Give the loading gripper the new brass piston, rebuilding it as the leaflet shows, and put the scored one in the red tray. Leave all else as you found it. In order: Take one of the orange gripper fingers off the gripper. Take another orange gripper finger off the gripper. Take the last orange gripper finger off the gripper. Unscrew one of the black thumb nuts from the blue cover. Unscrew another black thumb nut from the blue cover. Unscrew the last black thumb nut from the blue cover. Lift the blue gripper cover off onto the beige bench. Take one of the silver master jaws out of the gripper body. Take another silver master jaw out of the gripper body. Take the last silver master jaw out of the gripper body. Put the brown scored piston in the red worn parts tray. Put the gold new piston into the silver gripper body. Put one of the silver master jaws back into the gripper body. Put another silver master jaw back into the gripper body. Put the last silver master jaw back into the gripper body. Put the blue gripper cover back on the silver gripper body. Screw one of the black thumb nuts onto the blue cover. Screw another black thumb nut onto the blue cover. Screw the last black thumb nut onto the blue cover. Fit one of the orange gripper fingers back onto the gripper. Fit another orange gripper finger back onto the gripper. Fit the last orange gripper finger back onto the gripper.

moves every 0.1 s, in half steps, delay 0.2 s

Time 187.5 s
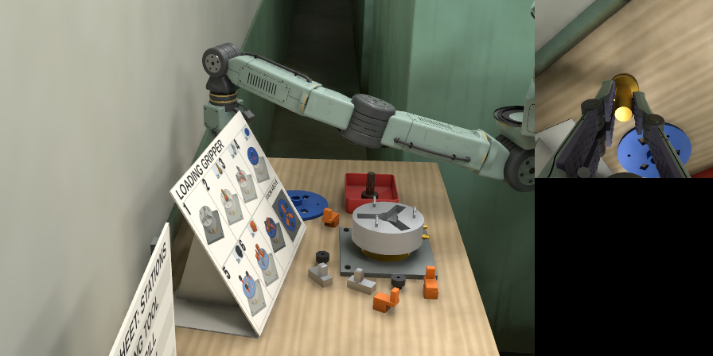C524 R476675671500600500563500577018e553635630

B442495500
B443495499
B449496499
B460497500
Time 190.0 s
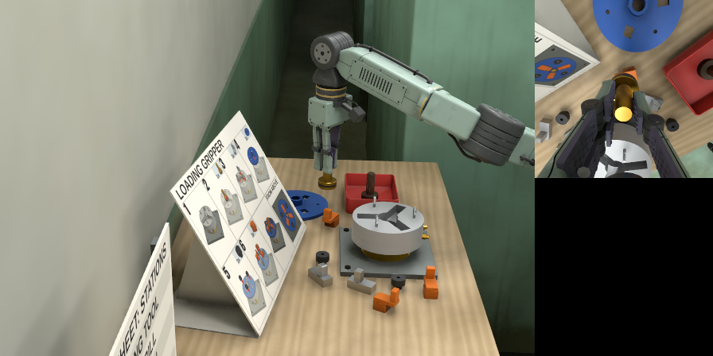C524 R535658632499600500570501571018e604625585

R569472419499508498500e568494437
R570476417501506497500e571498440
R571480419501506497500e572502442
R568490422499508498500e571508446
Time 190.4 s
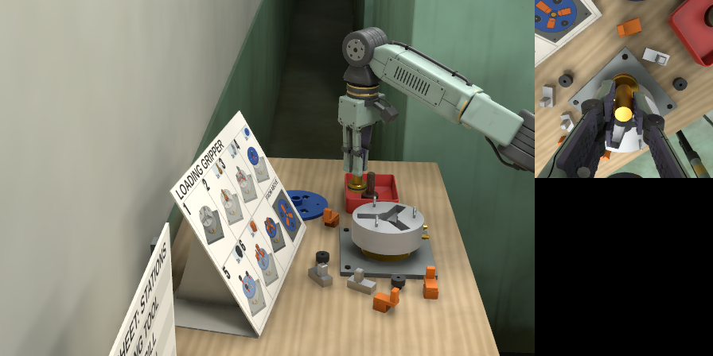C524 R549653616499600500574501568018e618623570

R552510439e555518455
R530532463e535520470
R512538486501502497500
R505532496
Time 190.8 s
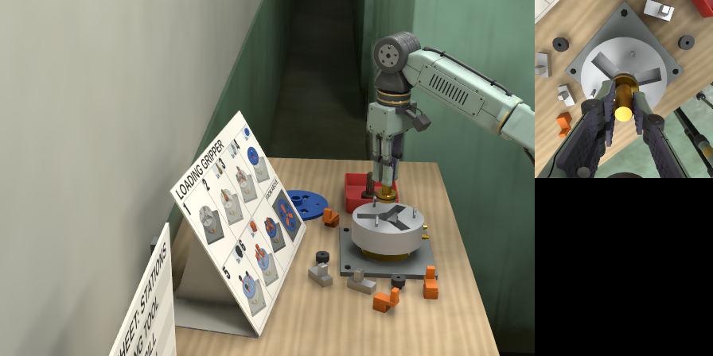C524 R561653601499600500576501565018e632625558

R502516499
R499504498
hold
R500498500
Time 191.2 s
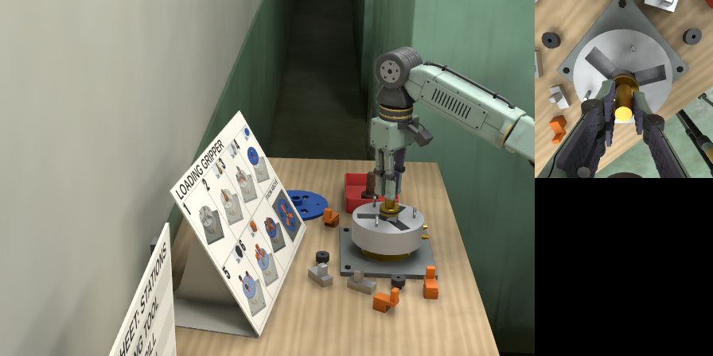C524 R562659600500600501577500564018e634629556

hold
R499504503
R497510503
R499512503
R500510500
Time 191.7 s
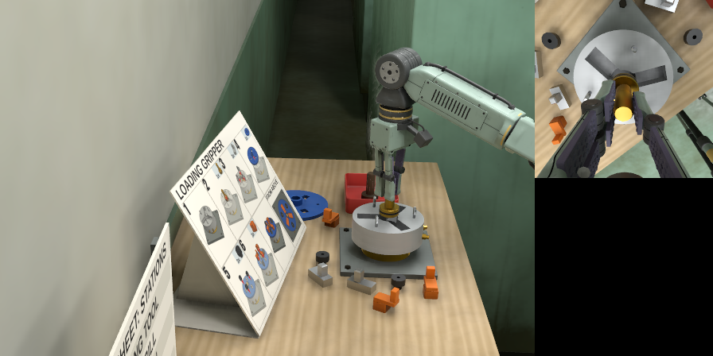C524 R562660601500600501577500564018e634629556

R502510499
R500510500
hold
hold
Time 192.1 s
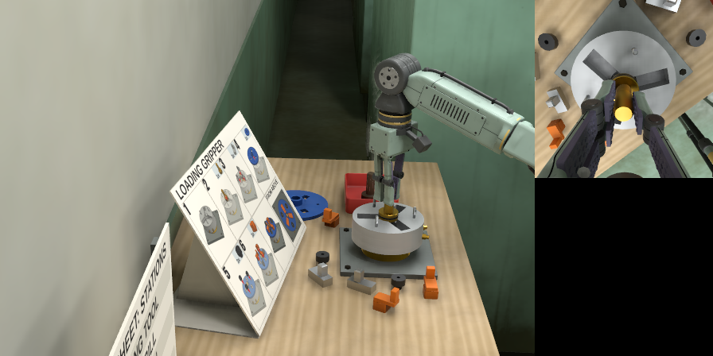C524 R562662601500600501577500564018e634631555

hold
R500504500
R500512500
R500522500
R500524500e505508494
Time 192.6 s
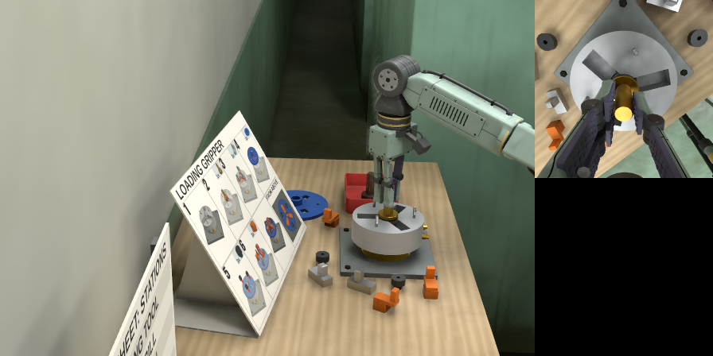C524 R561663601500600500577500564018e634631555

R500522500e505504496
R500516500
R501512502
R500508500500500500514
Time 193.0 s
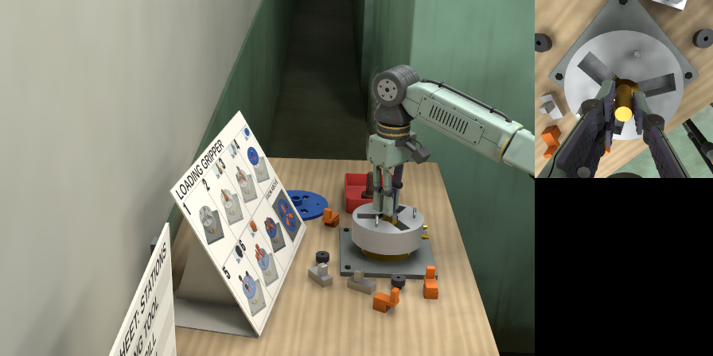C524 R561668601500600501577500564018e634633554

R500504500500500500512
hold
hold
hold
